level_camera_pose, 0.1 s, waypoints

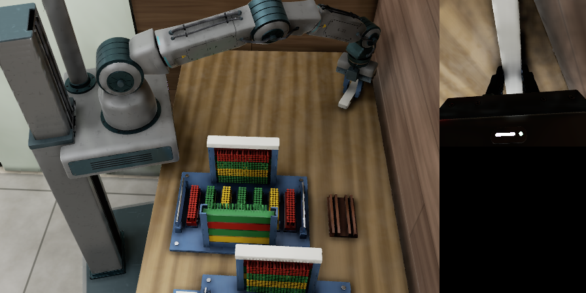R 371 1111 1194, -1 100 0, 86 0 -51, 29. Base. Camera 1928, -3 75 66, 100 4 0
R593778549499600500586500449029 B500500500

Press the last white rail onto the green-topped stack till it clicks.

R592775548499600500586500449000
